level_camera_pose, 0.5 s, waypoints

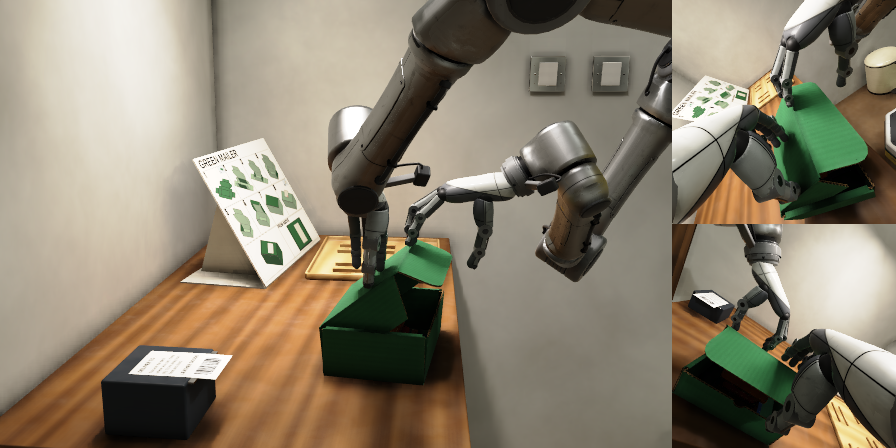R 168 294 1125, -32 94 8, -91 -33 23, 85, tips 10 1 134, 25 103 136, 6 102 135, -12 102 131. L 54 310 1064, 0 100 0, -10 0 -99, 64, tips 12 -11 134, 25 -91 135, 7 -91 135, -11 -92 131. Base. Camera 463, 0 22 98, 100 1 0
R542574531468594508409467523085t500500500i500500500m500500500r500500500 L513578516500600500490500401064t500500500i500500500m500500500r500500500 B500500500

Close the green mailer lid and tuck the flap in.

R536576533483598504404483523086i500499500 Lt500499500i500501501r500501500
